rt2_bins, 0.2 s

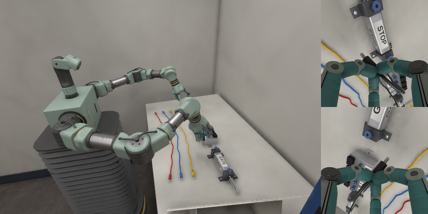R 680 -196 131, 36 18 -91, -92 20 -32, 3, tips 0 -11 132, 5 3 128, -8 7 133. L 679 189 130, 35 -18 -92, 93 20 32, 3, tips 0 11 133, 5 -3 128, -9 -7 133. Base. Camera 419 -860 718, 7 87 -49, 99 -13 -9

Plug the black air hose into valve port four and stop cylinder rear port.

0 132 141 128 151 116 116 255 128 128 128 128 128 128 128 128 128 132 117 129 107 116 141 255 128 128 128 128 128 128 128 128 128 128 128 128
